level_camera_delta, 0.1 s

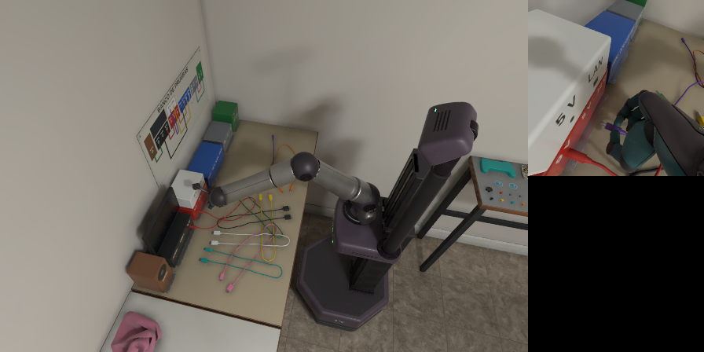R -237 1189 800, -39 92 -5, 23 15 96, 0, tips 18 35 106, 19 55 108, 7 45 63, -11 43 56, -22 42 51. Base. Camera 1220, 0 78 63, 100 0 0

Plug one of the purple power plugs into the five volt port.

R498500501500500501500t501508497i501492496m500500500r500500500l501499501 B500500500
